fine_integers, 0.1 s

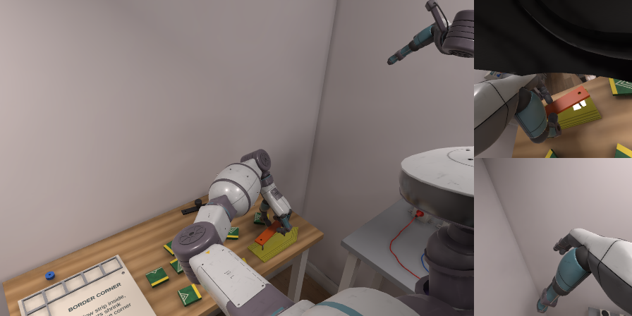R 574 -473 684, 79 -3 -61, 17 -95 27, 119, tips 21 -14 152, 30 130 154, 6 130 155. L 669 -135 60, 0 0 -100, 94 35 0, 14, tips 24 -34 133, 26 -81 135, 8 -56 79. Base. Camera -47 459 911, 73 -44 -52, -50 -87 3
57441,-47298,68410,26402,4113,12900,11900,2128,-1355,15192,2995,12957,15361,574,13025,15452,66939,-13476,6006,17965,25751,-43,1357,2447,-3442,13332,2599,-8095,13522,840,-5584,7889,0,0,0

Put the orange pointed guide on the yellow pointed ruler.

57415,-47272,68430,26404,4135,12923,11900,2125,-1353,15192,2996,12954,15362,572,13023,15453,65970,-15182,4781,19880,24403,74,0,2541,-4391,12981,2796,-7173,13132,842,-5505,7951,4,-1,2
